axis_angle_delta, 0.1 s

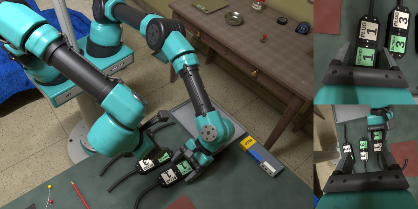R 701 -140 1004, 8 61 -79, 99 -14 0, 73. L 770 -62 824, -16 -67 -72, -97 23 0, 74. Camera 973 -386 1621, -46 44 -77, 69 72 0

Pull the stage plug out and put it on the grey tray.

right position: 0.0 0.0 0.0
left position: 0.0 0.0 0.0; gripper: 3.6
